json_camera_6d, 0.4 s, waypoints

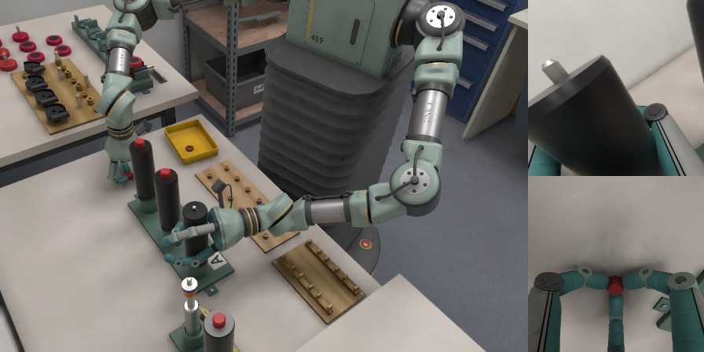R -357 3 1214, -7 72 69, 50 63 -60, 19, tips 0 -18 133, 15 9 133, -15 9 133. L -187 127 896, -93 19 -30, -35 -67 66, 31, tips 0 -9 125, 21 -17 147, -30 -17 147. Base. Camera 871, 7 -72 -69
{"right": {"position": [-0.357, 0.003, 1.214], "rotation": [0.866, -0.302, 0.399, 0.496, 0.625, -0.603], "gripper": 0.019, "thumb": [0.000, -0.018, 0.133], "index": [0.015, 0.009, 0.133], "middle": [-0.015, 0.009, 0.133]}, "left": {"position": [-0.187, 0.127, 0.896], "rotation": [0.078, -0.720, -0.689, -0.346, -0.668, 0.659], "gripper": 0.031, "thumb": [0.000, -0.009, 0.125], "index": [0.021, -0.017, 0.147], "middle": [-0.030, -0.017, 0.147]}, "base": [0.000, 0.000, 0.000]}

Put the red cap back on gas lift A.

{"right": {"position": [-0.357, 0.003, 1.214], "rotation": [0.866, -0.301, 0.399, 0.496, 0.626, -0.602], "gripper": 0.000, "thumb": [0.000, -0.009, 0.126], "index": [0.002, 0.001, 0.123], "middle": [0.000, 0.000, 0.123]}, "left": {"position": [-0.187, 0.128, 0.898], "rotation": [0.082, -0.721, -0.688, -0.347, -0.668, 0.658], "gripper": 0.106, "thumb": [0.000, 0.056, 0.144], "index": [0.059, -0.032, 0.143], "middle": [-0.063, -0.036, 0.144]}, "base": [0.000, 0.000, 0.000]}
